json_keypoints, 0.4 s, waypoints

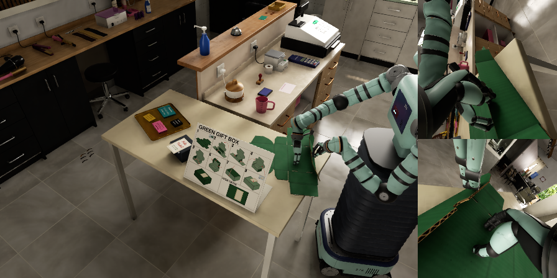R 491 17 875, 0 0 -100, 6 100 0, 44, tips 14 11 104, 19 67 105, 4 68 105. L 404 31 929, 42 8 -91, -17 99 0, 0, tips 12 -43 102, 18 -39 105, 4 -37 102. Base. Camera 727 1325 2113, 14 -74 -65, -99 -16 -2
{"right": {"points": [490.8, 16.6, 994.6, 489.4, -15.2, 874.6, 493.1, 48.4, 874.6], "thumb": [13.6, 11.4, 104.2], "index": [18.5, 67.4, 104.9], "middle": [4.3, 68.1, 104.9]}, "left": {"points": [353.9, 22.0, 1037.5, 402.0, 40.9, 928.7, 405.5, 21.2, 928.6], "thumb": [11.9, -42.6, 102.2], "index": [17.9, -39.2, 104.5], "middle": [3.7, -36.9, 101.9]}, "base": [0.0, 0.0, 0.000]}

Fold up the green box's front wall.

{"right": {"points": [493.2, 9.2, 1023.0, 490.1, -20.4, 903.4, 496.2, 34.7, 902.5], "thumb": [12.6, 16.3, 104.4], "index": [17.3, 62.7, 105.2], "middle": [3.0, 64.5, 105.1]}, "left": {"points": [335.5, 29.8, 1062.9, 374.6, 52.8, 951.4, 380.8, 33.7, 951.4], "thumb": [13.1, -46.4, 100.3], "index": [17.5, -35.0, 102.5], "middle": [3.7, -39.0, 103.0]}, "base": [0.0, 0.1, 0.000]}
